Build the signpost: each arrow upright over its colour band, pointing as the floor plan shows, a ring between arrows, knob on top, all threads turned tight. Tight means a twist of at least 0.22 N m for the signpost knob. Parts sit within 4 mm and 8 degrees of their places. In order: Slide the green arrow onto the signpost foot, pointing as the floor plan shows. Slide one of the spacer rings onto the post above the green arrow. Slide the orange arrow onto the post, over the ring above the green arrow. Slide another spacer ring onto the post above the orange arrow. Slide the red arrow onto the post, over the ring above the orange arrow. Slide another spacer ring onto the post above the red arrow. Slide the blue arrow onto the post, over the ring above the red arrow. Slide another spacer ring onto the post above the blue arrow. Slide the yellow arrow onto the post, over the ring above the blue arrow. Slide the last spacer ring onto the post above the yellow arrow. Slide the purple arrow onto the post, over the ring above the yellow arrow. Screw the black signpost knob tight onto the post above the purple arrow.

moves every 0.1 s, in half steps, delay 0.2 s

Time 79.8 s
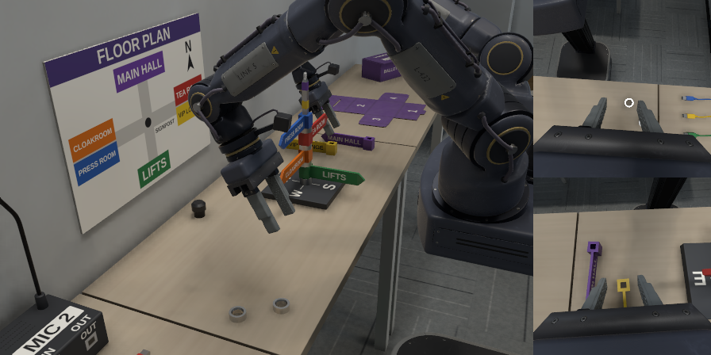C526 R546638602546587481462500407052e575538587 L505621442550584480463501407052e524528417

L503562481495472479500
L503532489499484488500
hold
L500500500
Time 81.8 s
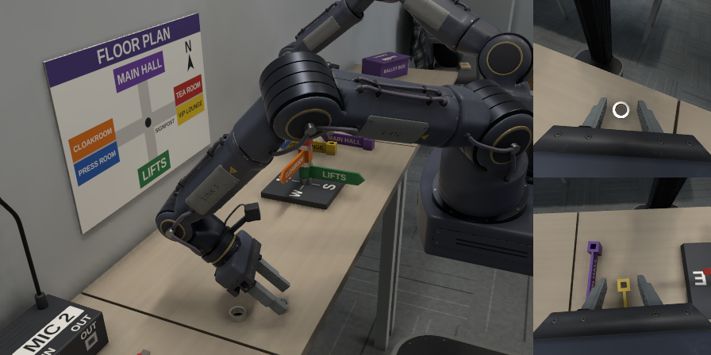C526 R546639602546587481462500408052e575538587 L505653437570570491488500401052e511554416

hold
L502498501500500500460
L502498501500500500460
L502500501500500500460
hold
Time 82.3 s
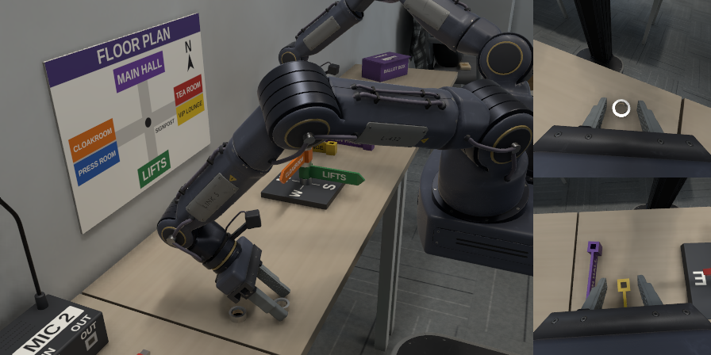C526 R546639602546587481462500408052e575538587 L505654437570570491488500401052e511555416

L502498500500500500462
hold
hold
hold
hold
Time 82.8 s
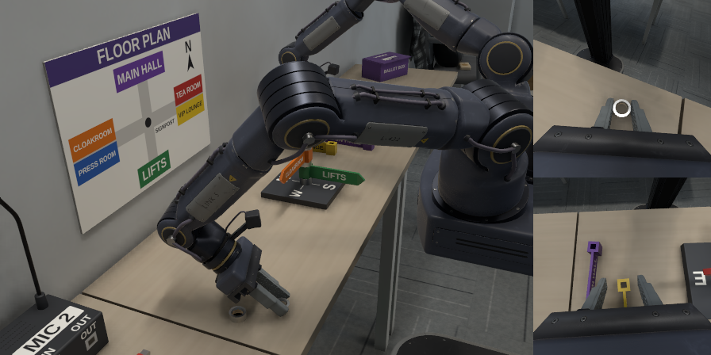C526 R546639602546587481462500408052e575538587 L505654437570570491488500401029e511555416

hold
L502472501
L503442505
L505414521500494502500
L508400541500488500500
L511400561500484500500
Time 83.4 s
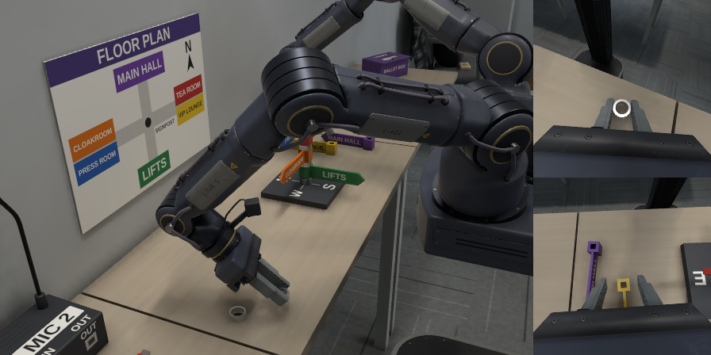C526 R546639602546587481462500408052e575538587 L505644439570571492490500401029e513547416

L515404577500482500500e523448511
L516410581501480498500
L517408582501478498500
L517408582500478500500
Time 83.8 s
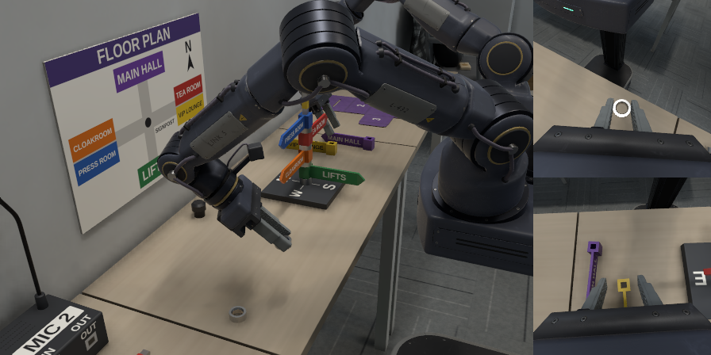C526 R547639602546587481462500408052e575539587 L507624453570571501502500400029e519535418

L517412582500478500500
L517410582502478500500
L517410582502478500500
L517410584500478500500
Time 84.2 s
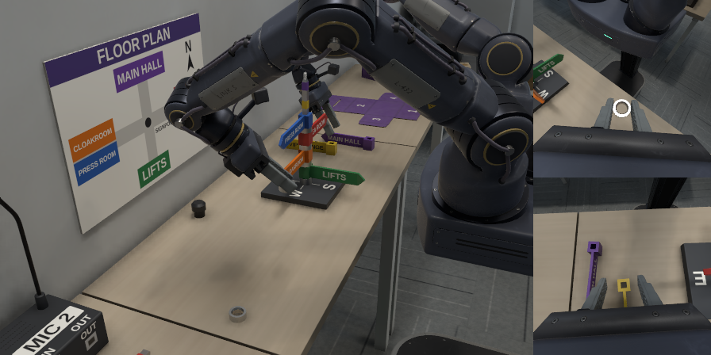C526 R547639602546587481462500408052e575539587 L510605470569571512518500402029e524525422

L518414588500478500500
L517422591500478500500e513478519
L518426597502478500500
L519438602502476500500
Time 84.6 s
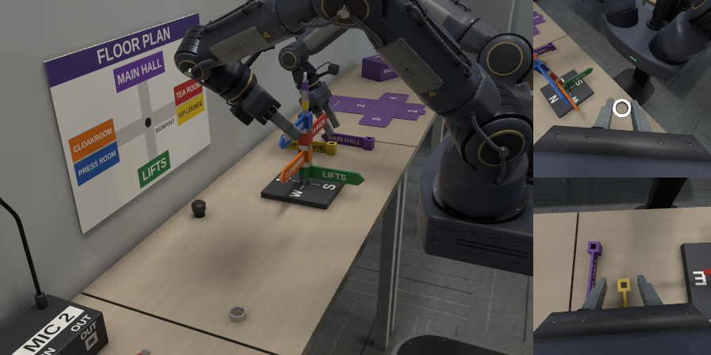C526 R547639602546587481462500408052e575538587 L514588489566571523533499406029e530517427

L521446610502476500500
L520460614500476500500
R502498500 L520474614500478500500
L521488616502478500500
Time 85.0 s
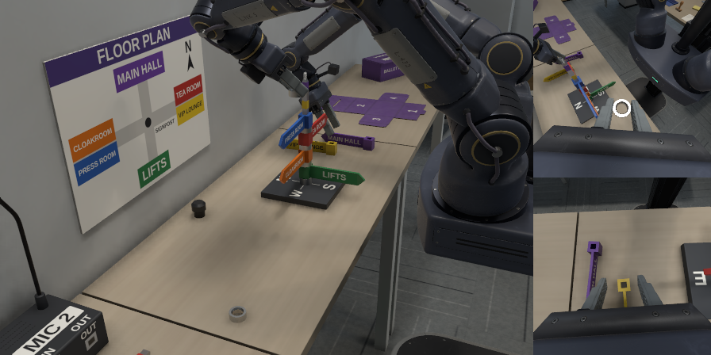C526 R547639603546587481462500408052e575538587 L517576511562571534548499412029e530514434

L521500618502478500500
L522506620502476500500e481514556
L519508611500478502500e484514558
L517506591500482502500
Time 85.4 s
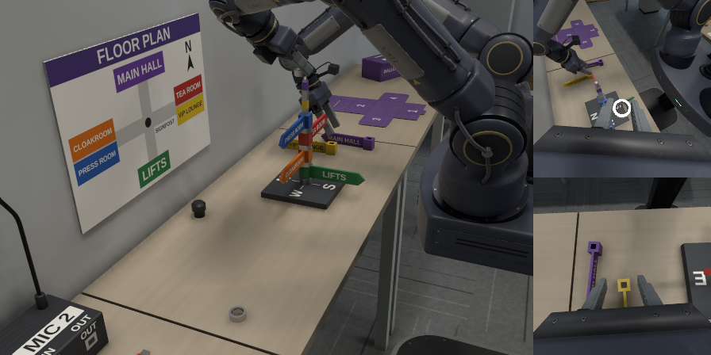C526 R547639603546587481462500408052e575538587 L522575536557570543561499421029e528516445

L512504565500488502500
L506502533
hold
L500500498
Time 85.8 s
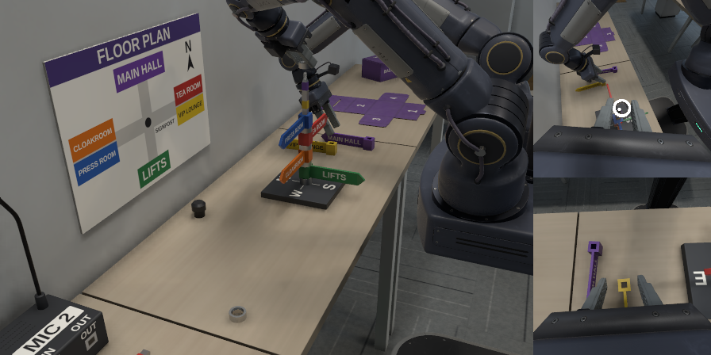C526 R547639603546587481462500408052e575538587 L524576551552571548568499427029e526517454

hold
L501502498
L501516498
L501532498
L501544498
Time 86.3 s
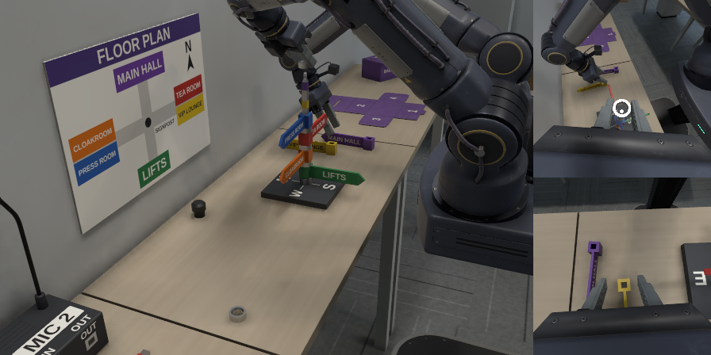C526 R547639603546587481462500408052e575538587 L524577551552571548568500427029e526518454

L500546498
L501550498
R502502500 L501558498
R502518500 L501568498
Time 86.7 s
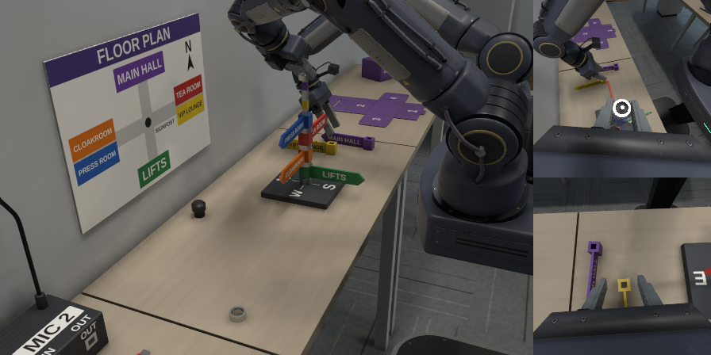C526 R547638603546587481462500408052e575538587 L524587551552571548568500427029e523521455

R502536500 L501572498
R501550498 L502558500
R502554500502500500500 L502540500
R502550500 L501520498
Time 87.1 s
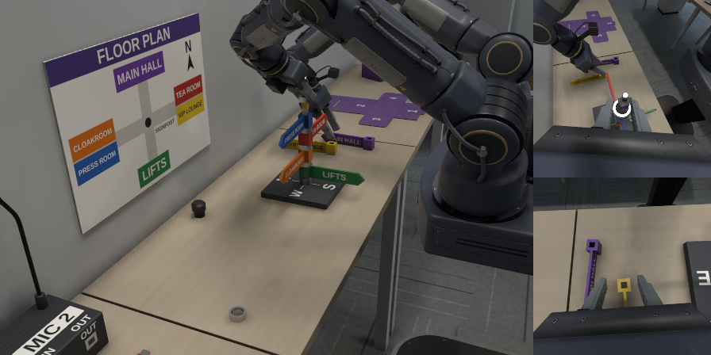C526 R547644603546587481462500408052e573543588 L524600551552571548568500427029e519526457

R500542500500500500500 L500510498
R501522498
hold
hold
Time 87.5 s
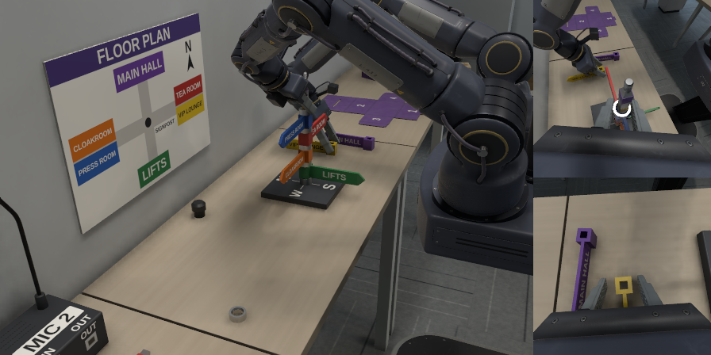C526 R547654603547586481462500408052e571549589 L524604551552571548568500427029e518527457

R500498500500500500460 L501500498500498500523
R500500500500500500460
R502500500500500500460 L501502498
hold
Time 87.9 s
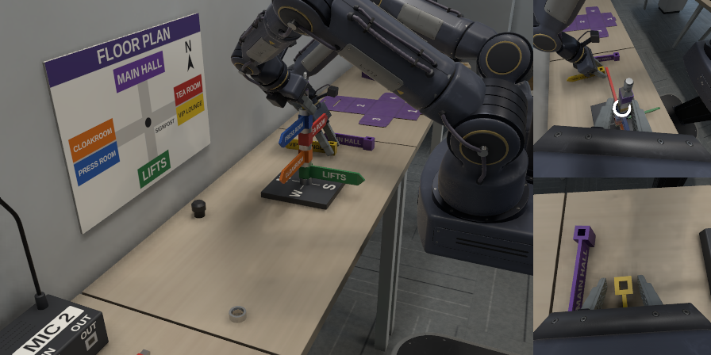C526 R547654603546586481462500408052e571549589 L524604551552570549569500427029e518527457

hold
R501498498500500500460
hold
hold
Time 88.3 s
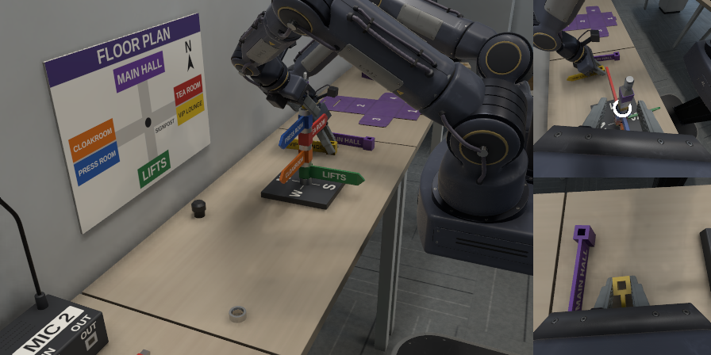C526 R547654603547586481462500408026e571549589 L524605551552571548569500427052e518527457

hold
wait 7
R501472498 L486482485e499502486
R499442496500502500500 L469464467
R495410487502512501500 L449448445
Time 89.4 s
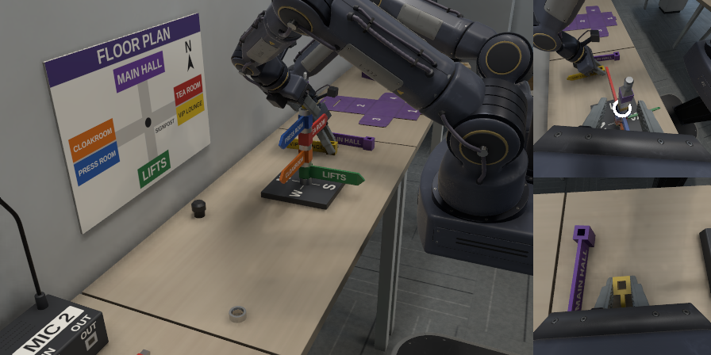C526 R547653603547586481462500407026e571548589 L523604550552571548569499427052e518527456

R492394475500524500500 L443448430
R487386464500540500500 L449474410500494500500
R483390455500550500500 L460508397500490500500
R481392449500554500500 L468528390500488500500
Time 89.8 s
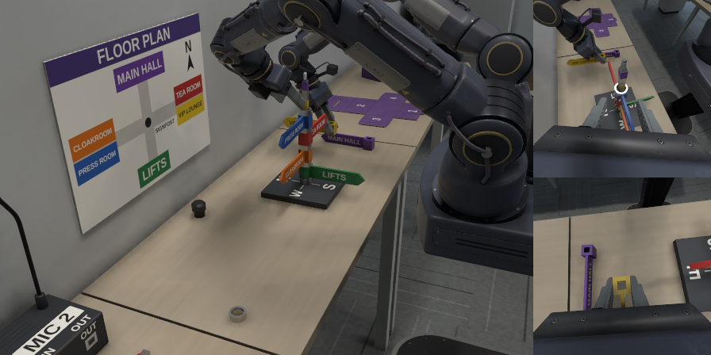C526 R545632598542587474447500415026e577534586 L512595536551571549570500428052e521523445

R481392449498554499500 L470534390500488500500e511500429
R480390452498556500500 L472538387500488500500e512502431
R480392452498556500500 L472538387500488500500e513504437
R479392450500556500500 L474538389500488500500
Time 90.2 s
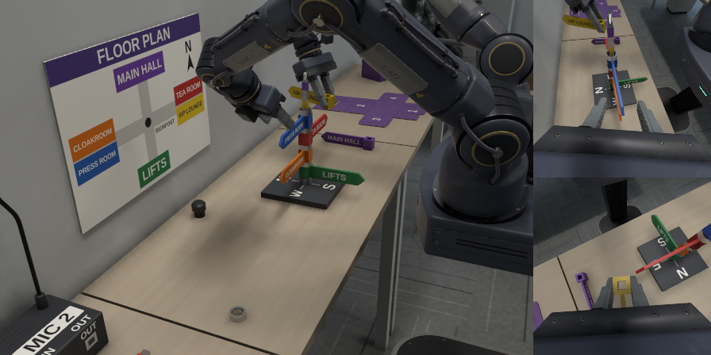C526 R540610588529587460419500442026e586521582 L505602513546571554576500435052e524522430

R476396446500556500500 L475538391500488500500
R473398443500558500500 L472538389498488500500
R472406437498560500500 L472538387498488500500
R470422431498560500500 L473538391500488500500
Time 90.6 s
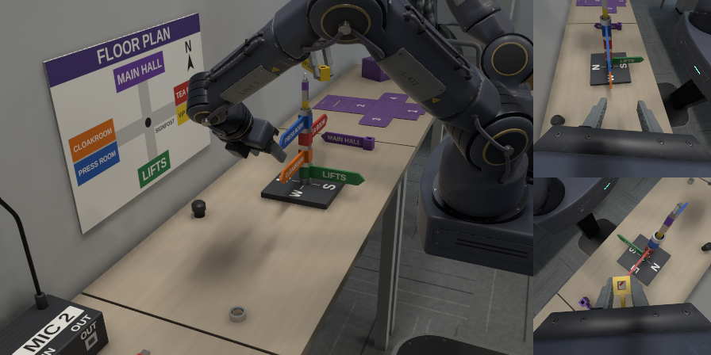C526 R535588577511587452402500479026e596510575 L499610490541570558582500442052e527523419

R466438422500560500500 L473540391500488500500
R462466413500558500500 L473544393500488500500e501528456
R460490407500554500500 L473548393498488500500e499534455
R466504422500542500500 L474552397498488500500
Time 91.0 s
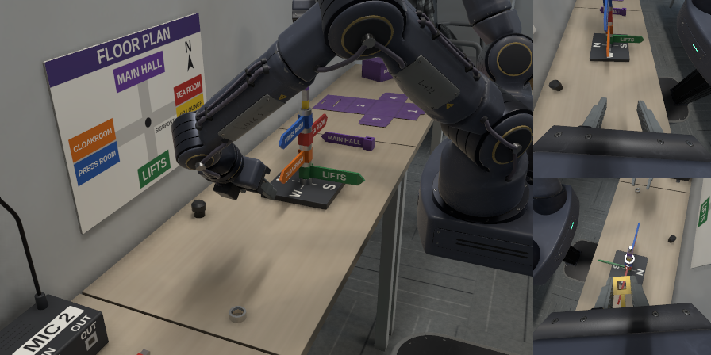C526 R528575561489587451402500522026e606502567 L493619467536570561586500450052e529527410

R475504442500530500500 L475556399500486500500
R489502472498516500500 L476558405500488500500
L478558411498488500500
R502498501500502502500 L482548428498490500500
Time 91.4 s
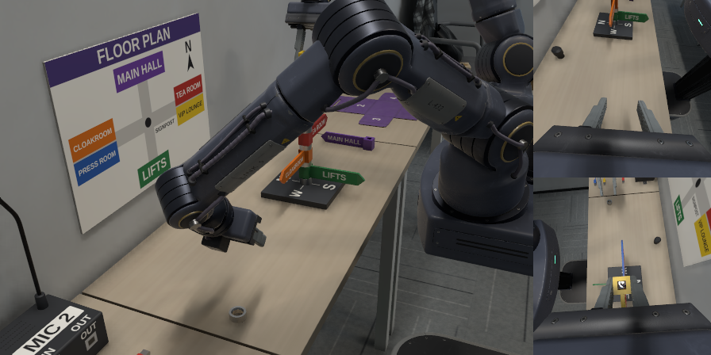C526 R522576548479587455410501544026e608499562 L487630446530570564591500458052e528536402

L489534449500492500500
L495518472
hold
hold
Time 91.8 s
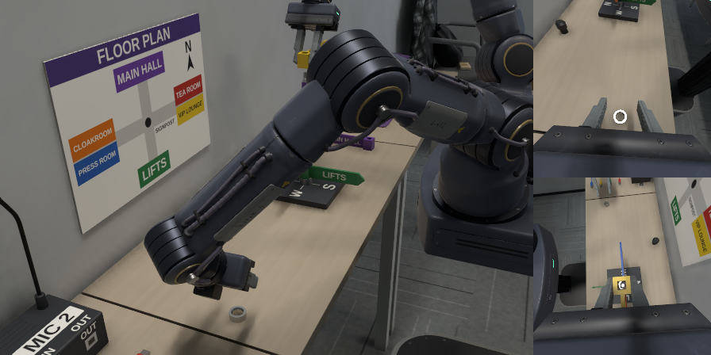C526 R522576548478587455410500545026e608499562 L484638434527570566593500463052e526544398

hold
hold
R502500501
R503500503 L503496503
hold
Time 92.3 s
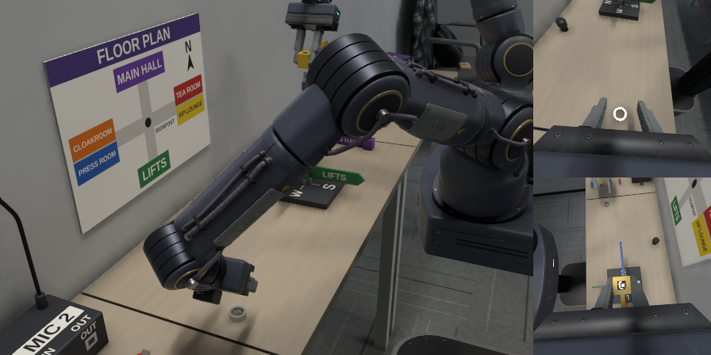C526 R522576548478587455410500544026e608499562 L484639434527570566593500463052e526544398

hold
hold
R504518501500498500507
R504536501
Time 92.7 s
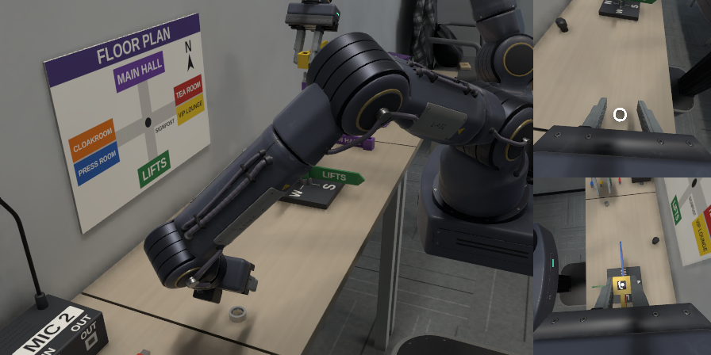C526 R522576548478587455410500544026e608499562 L484638434527570566593500463052e526543398

R504546499
R502548500
R502548501495500503500
R502548501487500507500 L502500500
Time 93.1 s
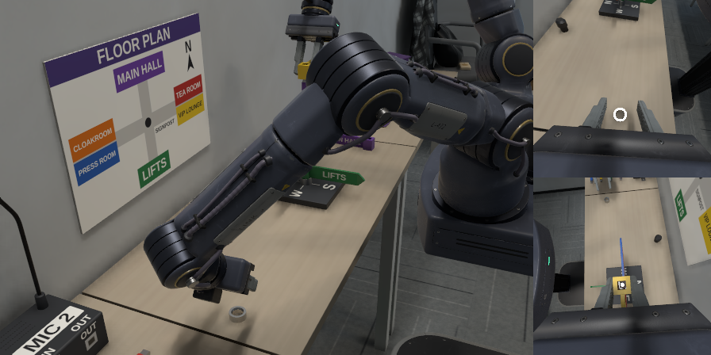C526 R522585548478587455410500544026e605501563 L484638434527570566593500463052e526543398

R502550500474500513500 L502518501
R502546500467500517500 L502536501
R502542500472500513500 L502550501
R502534501485500508500 L500552500
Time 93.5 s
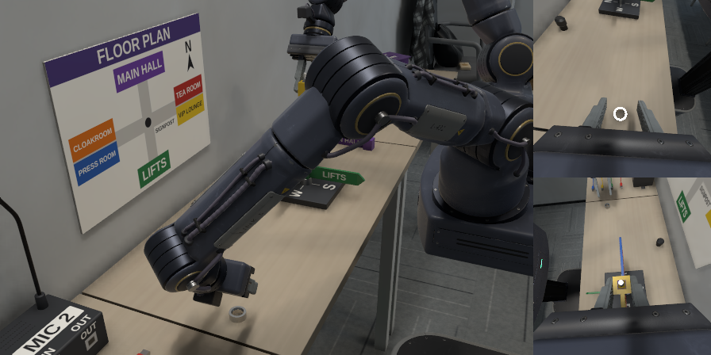C526 R522595548472576442410500543026e601505571 L484642434527570566593500463052e525546398

R504524501495500503500 L502548500
R505514503498500500526 L502540501499500502460
R505508503 L502524501499500502460
L502508500500500500460
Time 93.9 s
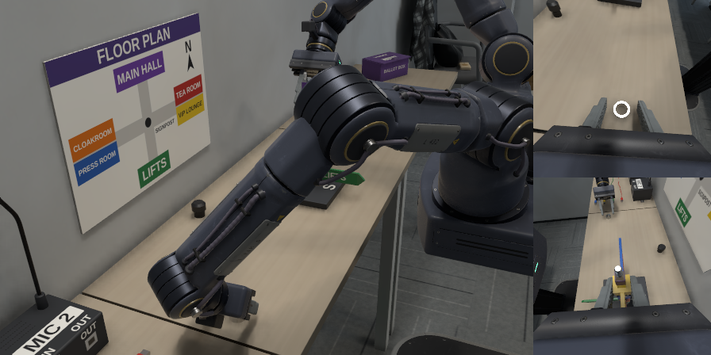C526 R521601547469571437410500544026e599508575 L484653434526570566593500463052e522553397

L502498500500500500460
R502500501 L502496501500500500469
hold
hold
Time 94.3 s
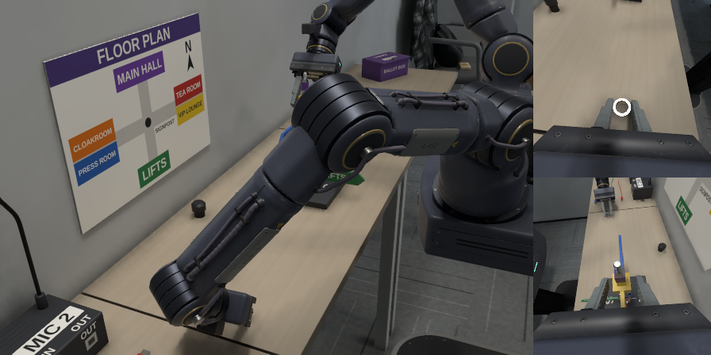C526 R522601548469571437410500544052e598508575 L484654434526571566593500463029e522554397

hold
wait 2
R511482520 L502470501
R522466540 L504438507e516456500
R537448565500498500500 L511408526498504500500e525430508
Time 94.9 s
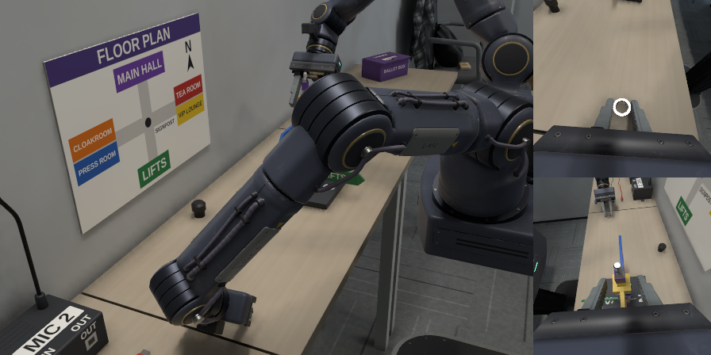C526 R522600549470571437410500544052e599508575 L484652434527570566593500463029e522553397

R546442577502492500500 L519398545500506500500
R561450588510480498500 L525394568500508500500
R575470586517468494500 L528404580500510500500
R584482588521458493500 L530406587500512500500
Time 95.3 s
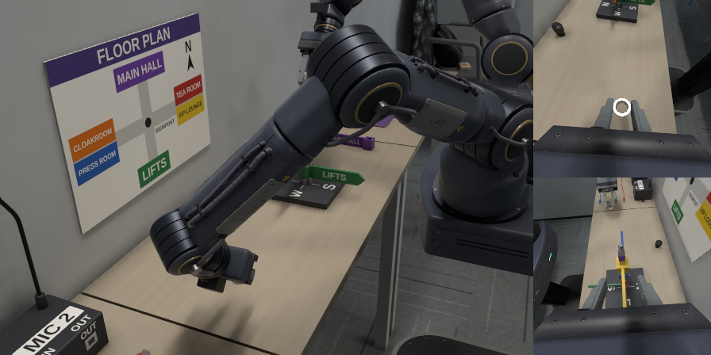C526 R531590564474573437407500538052e608505576 L487632443528571564592500460029e528537400

R588486587523452494500 L532408585502512500500
R590492587526450496500 L532406585502510500500
R585498584526450498500 L531410583502510500500
R581512583527448499500 L532406587500510500500
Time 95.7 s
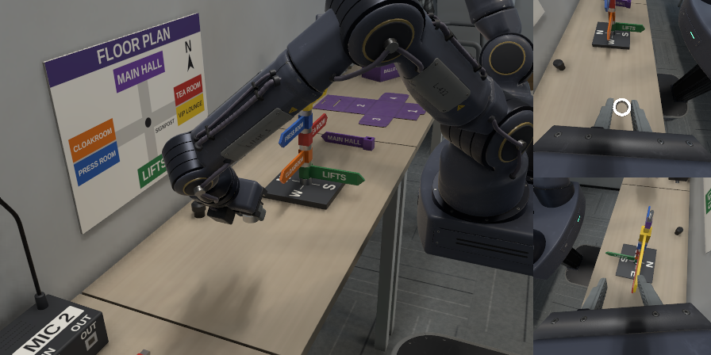C526 R548587582495583445400499507052e612505577 L493614460533571562588500453029e533523408

R574530574528446503500 L532410585500510500500
R564552564528446505500 L530412587502512500500
R555568556529446507500 L531414589502512500500e515476525
R542586545525446510500 L532420595500510500500e509482527
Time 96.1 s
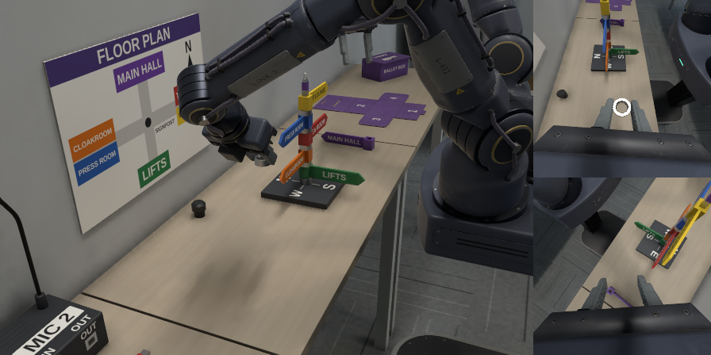C526 R563592597511592463405499470052e614504578 L499595478538571559584500446029e539514416

R532600535524448515500 L535428598500510500500
R523610525522450515500 L539440606502512500500
R517612518520452516500 L539452608502512500500
R514610515518454516500 L540466612500510500500
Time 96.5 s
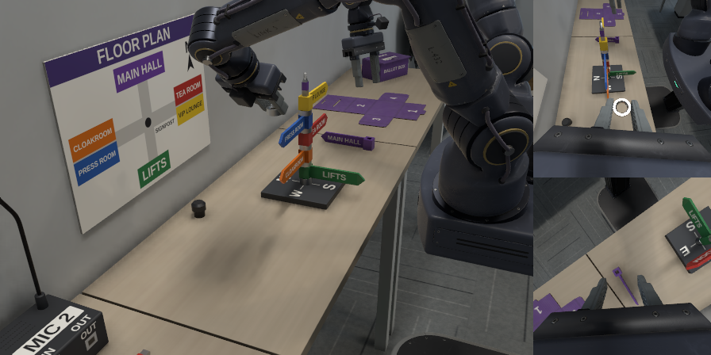C526 R570613606512598485422500437052e614506580 L506580499543571556579500439029e540511422

R512606514517456518500 L541476615500510500500
R509586510513466517500 L542490619502510500500
R506562509507476513500 L542498619502510500500e455524567
R503530505504486507500 L541504615502510501500e458528572
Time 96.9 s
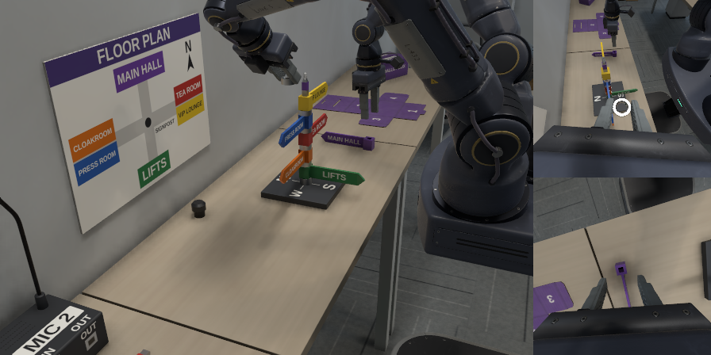C526 R573635608503600498445500416052e609512586 L515575524548571552574499433029e533512434

L541504613500510502500
R501498498 L533504589500508502500
L523502566
L511502534502502500500
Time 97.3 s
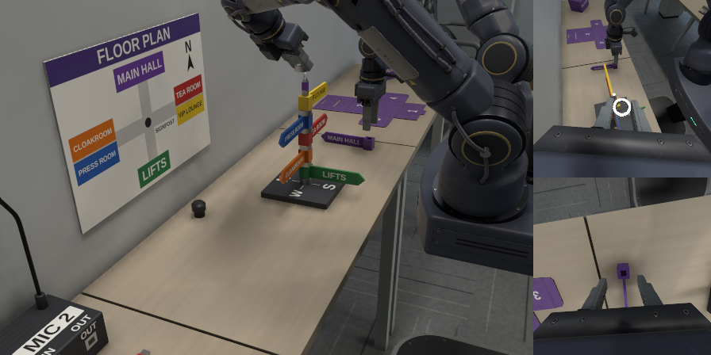C526 R573639609500600500451500413052e608513588 L523576547551571548569500428029e526517449

L504500509
hold
hold
hold
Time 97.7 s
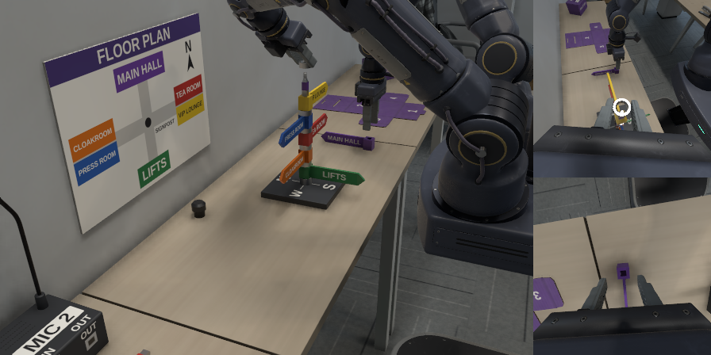C526 R573639609500600500451500413052e608513588 L524576551552571548568500427029e525518453

hold
L501500496
R500498498 L500500494
hold
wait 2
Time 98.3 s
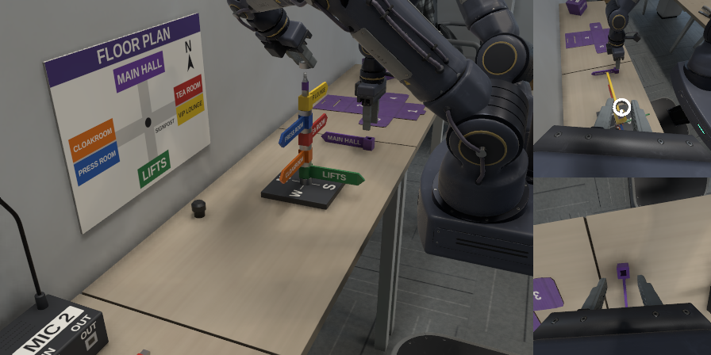C526 R573639609500600500450500413052e608513588 L524576551552571548568500427029e525518453

L500514498
R501500498 L499530496
L499540496
R501502498 L500540498
R501518498 L501542498
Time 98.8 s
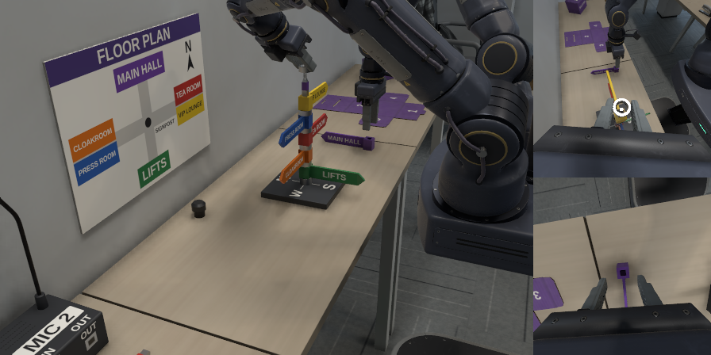C526 R573639609500600500450500413052e608513588 L524581551552571548568500427029e524520453

R501536498 L501544498
R500550500 L502538500
R500552500 L502530500
R502548500 L501518498
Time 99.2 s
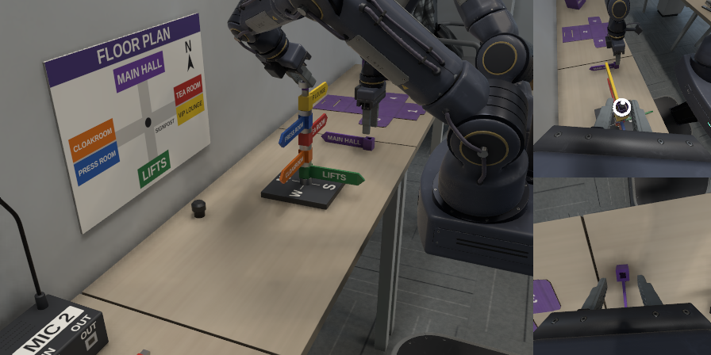C526 R573644609500600500451500413052e604517591 L523590551552571548568500427029e522523454

R501540498 L501508496
R501524498 L501502498
hold
hold
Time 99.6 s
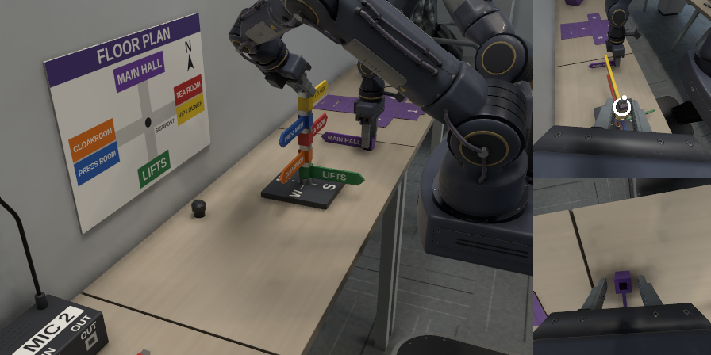C526 R573654609500600499450500413052e599523594 L524593551552571549568500427029e521524454

R502498500502500500460 L501502498500500500523
R502498500502500500460
R500500498500500500460
hold
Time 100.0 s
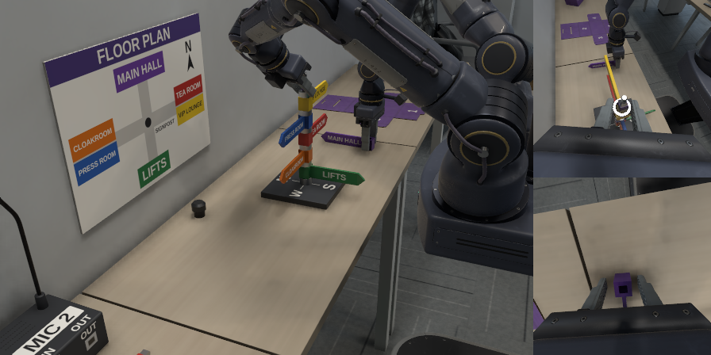C526 R573654609500600500450500413052e599523594 L523593551552570549568500427029e521524454

hold
R501498498500500500463
hold
hold
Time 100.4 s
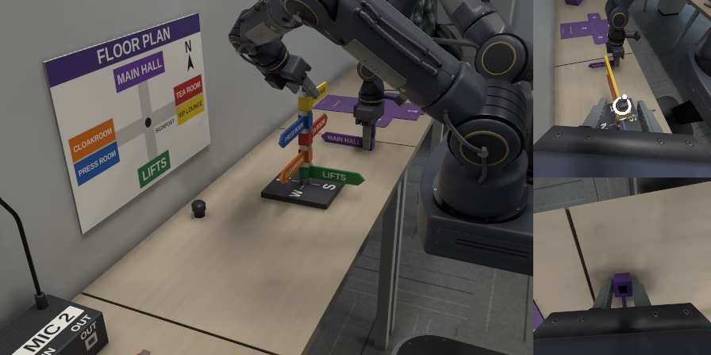C526 R573655609500600500450500413026e599523594 L523594551552571548568500427052e521524454

R502498500
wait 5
R500472498 L483480482500500500508
R499442496 L464462464e500496475
R492412485 L439454445497504505500e501496473
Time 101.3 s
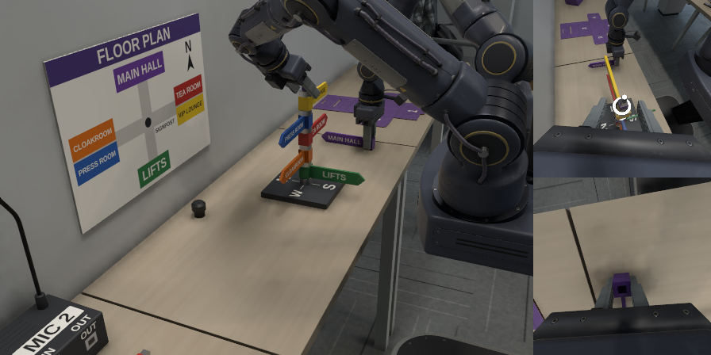C526 R573653609500600500450500413026e600522593 L522592550552571548568500427052e521524453

R483398475 L420464437492510510500e497502486
R470396464 L410506444484518520500
R462396456500498500500 L402552454477528531500
R461400452 L402580463474532535500
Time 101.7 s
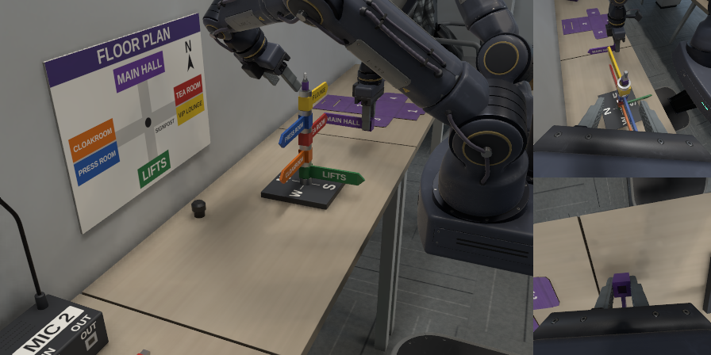C526 R569633605500600500450500413026e608510584 L507587538549577541563501423060e520524451

R461400452500498500500 L402584465475534539500
R461400452 L407586466478534543500
R461398450500498500500 L405588468480534544500
R461400450 L406590470483534546500
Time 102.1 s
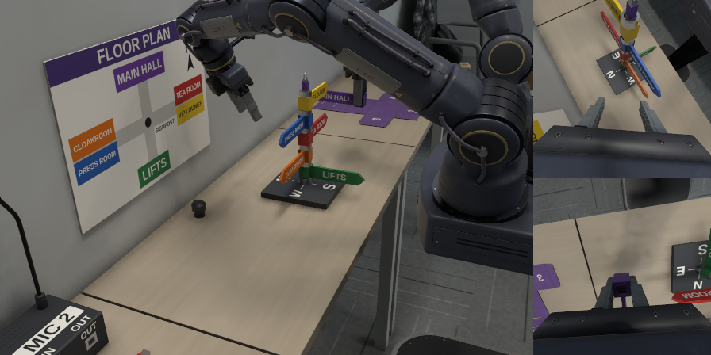C526 R561612595500600501452501413026e616502574 L486604531533593516543500410060e516532462

R459404451498498500500 L410592471485534547500
R455406445498498500500 L419598473487534547500e490530517
R452410442500498500500 L428598477491532546500
R447418435 L444584483495528538500
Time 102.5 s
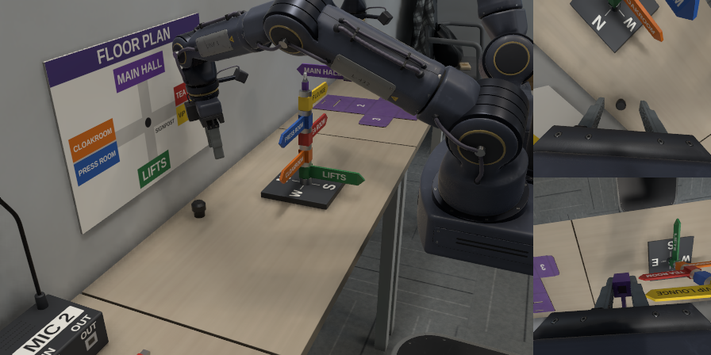C526 R552592584500600500453500412026e621499569 L467623524503600500520500402060e514538468

R441428428500498500500 L460566487499522529500
R437450421500496500500 L480534495500512515500
R429468413 L493514498500504506500
R426490411 L500500502
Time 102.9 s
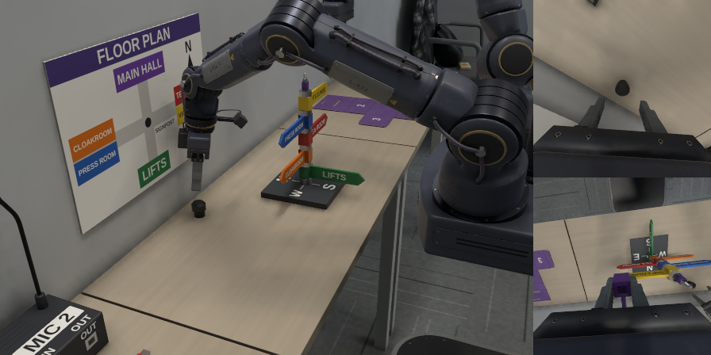C526 R540577570500600500454500411026e615498565 L458637521484599499505500400060e513542469

R432502418
R444506432499498502500
R461504450
R481502472
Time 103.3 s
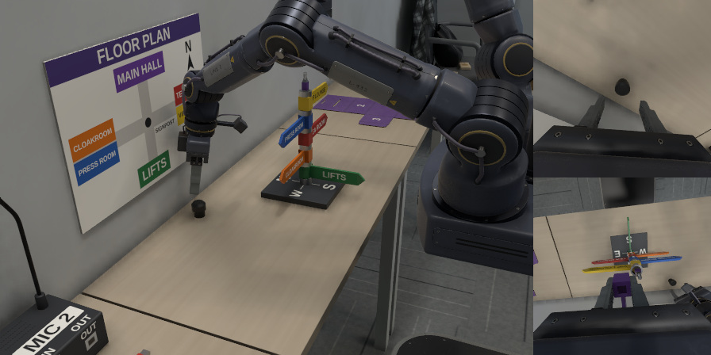C526 R525576553501600500455501411026e602501561 L457637522483598499505500400060e513542470

R495500489500500500500
hold
hold
hold
